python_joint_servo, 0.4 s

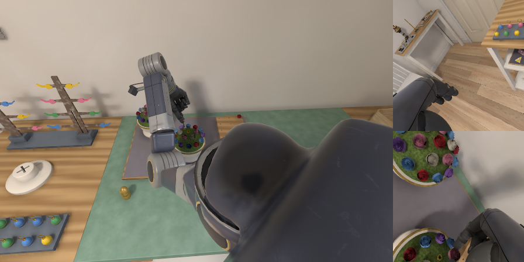R joints 24 55 20 73 -44 -110 -10, 409 -541 168, -53 10 -84, 46 -80 -38, 7, tips 15 31 124, 16 63 125, 6 44 71, -10 40 63, -21 40 57. L joints 83 72 -46 100 73 -98 3, 422 443 294, 0 0 -100, -100 0 0, 96, tips 15 12 123, 21 -106 124, 4 -106 125, -13 -107 122, -28 -104 102. Torso joints 532. Base. Head -60 43. Camera 74 -72 638, 36 -63 -68, -87 -50 0
right.servo_j([0.425, 0.967, 0.345, 1.267, -0.762, -1.927, -0.181])
right.gripper.move(0.007)
right.move_thumb(0.015, 0.031, 0.124)
right.move_index(0.016, 0.063, 0.125)
right.move_middle(0.006, 0.044, 0.071)
right.move_ring(-0.010, 0.040, 0.063)
right.move_little(-0.021, 0.040, 0.057)
left.servo_j([1.451, 1.257, -0.800, 1.753, 1.270, -1.712, 0.047])
left.gripper.move(0.096)
left.move_thumb(0.015, 0.012, 0.123)
left.move_index(0.021, -0.106, 0.124)
left.move_middle(0.004, -0.106, 0.125)
left.move_ring(-0.013, -0.107, 0.122)
left.move_little(-0.028, -0.104, 0.102)
torso.move(0.532)
base.move(0.000, 0.000, 0.000)
head.move(-1.051, 0.751)

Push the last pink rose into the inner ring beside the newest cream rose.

right.servo_j([0.421, 0.949, 0.348, 1.283, -0.757, -1.924, -0.179])
right.gripper.move(0.004)
right.move_thumb(0.015, 0.033, 0.123)
right.move_index(0.016, 0.061, 0.124)
right.move_little(-0.021, 0.039, 0.057)
head.move(-1.048, 0.751)
